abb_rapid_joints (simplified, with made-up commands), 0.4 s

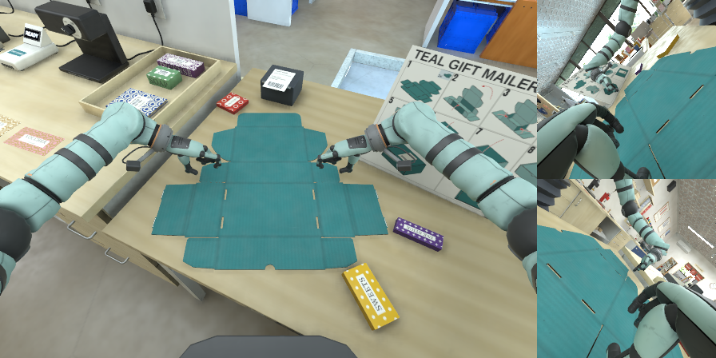R joints 54 45 -41 68 137 -82 -53, 549 -157 51, 0 30 -95, -1 95 30, 29, tips 13 10 94, 13 68 94, 5 37 62. L joints 54 45 -40 69 136 -82 -52, 548 156 51, -1 -29 -96, 0 96 -29, 32, tips 13 -8 99, 13 -69 92, 5 -36 63. Torso joints 229. Base. Head 0 45. Camera 148 0 545, 60 0 -80, 0 -100 0
T_ROB_R: MoveAbsJ [54.3,44.8,-40.8,68.4,137.3,-82.2,-53.3], v10, fine, tool0;
T_ROB_R: g_MoveTo 29.2;
T_ROB_R: Set_thumb [13.0,10.4,94.1];
T_ROB_R: Set_index [12.8,67.7,94.3];
T_ROB_R: Set_middle [5.1,36.7,61.8];
T_ROB_L: MoveAbsJ [53.8,44.5,-39.9,69.1,136.2,-82.4,-52.0], v10, fine, tool0;
T_ROB_L: g_MoveTo 32.4;
T_ROB_L: Set_thumb [13.3,-7.5,98.9];
T_ROB_L: Set_index [12.8,-68.7,91.7];
T_ROB_L: Set_middle [5.4,-36.4,62.8];
Set_torso [229.0];
Set_base [0.0,0.0,0.0];
Set_head [0.0,44.7];

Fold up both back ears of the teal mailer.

T_ROB_R: MoveAbsJ [55.9,42.4,-39.9,60.0,140.0,-86.0,-56.9], v100, fine, tool0;
T_ROB_R: g_MoveTo 27.2;
T_ROB_R: Set_thumb [13.0,12.9,90.8];
T_ROB_R: Set_index [13.4,64.2,91.0];
T_ROB_R: Set_middle [5.1,36.3,63.0];
T_ROB_L: MoveAbsJ [54.9,42.4,-38.6,61.2,138.8,-85.7,-56.3], v80, fine, tool0;
T_ROB_L: g_MoveTo 30.0;
T_ROB_L: Set_thumb [12.7,-9.5,92.4];
T_ROB_L: Set_index [12.9,-66.6,90.6];
T_ROB_L: Set_middle [5.6,-36.5,62.8];
Set_base [0.1,0.0,0.0];
